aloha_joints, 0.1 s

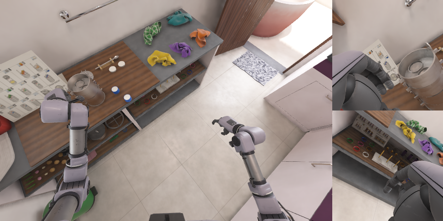R joints -17 28 117 37 -62 -18, 387 -328 97, 0 0 -100, 88 47 0, 40, tips 15 9 124, 24 85 126, 5 43 74, -11 40 66, -27 37 59. L joints 8 23 116 -12 -87 44, 499 460 295, 18 18 -97, -71 -65 -25, 32, tips 16 -23 125, 23 -71 125, 5 -70 125, -13 -71 122, -33 -72 109. Torso joints 569. Base. Camera 216 -2 856, 36 -1 -93, -3 -100 0
[0.147, 0.407, 2.020, -0.217, -1.510, 0.761, 0.34, 0.016, -0.023, 0.125, 0.023, -0.071, 0.125, 0.005, -0.070, 0.125, -0.013, -0.071, 0.122, -0.033, -0.072, 0.109, -0.293, 0.485, 2.042, 0.650, -1.076, -0.307, 0.42, 0.015, 0.009, 0.124, 0.024, 0.085, 0.126, 0.005, 0.043, 0.074, -0.011, 0.040, 0.066, -0.027, 0.037, 0.059, 0.569, 0.000, 0.000, 0.000]

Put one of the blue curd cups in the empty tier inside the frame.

[0.151, 0.402, 2.017, -0.222, -1.510, 0.757, 0.34, 0.015, -0.023, 0.125, 0.023, -0.071, 0.125, 0.005, -0.070, 0.125, -0.013, -0.070, 0.122, -0.033, -0.072, 0.109, -0.291, 0.488, 2.041, 0.652, -1.074, -0.307, 0.42, 0.015, 0.009, 0.124, 0.024, 0.085, 0.126, 0.005, 0.044, 0.073, -0.011, 0.040, 0.066, -0.027, 0.038, 0.059, 0.569, 0.012, -0.027, 0.084]
